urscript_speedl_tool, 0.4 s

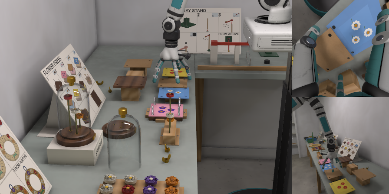R 109 648 1985, -1 100 -1, -100 -1 10, 158, tips 0 -89 147, 112 -36 129, 53 73 147, -53 73 146, -112 -37 129. Base. Camera 730, -1 35 94, 100 1 0

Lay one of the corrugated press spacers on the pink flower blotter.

speedl(in_tool([-0.110, 0.002, 0.003, 0.00, 0.05, 0.02]), a=5)
rq_move(0)
set_thumb([0.000, 0.000, 0.000])
set_index([0.000, 0.000, 0.000])
set_middle([0.000, 0.000, 0.000])
set_ring([0.000, 0.000, 0.000])
set_little([0.000, 0.000, 0.000])
set_base([0.000, 0.000, 0.000])
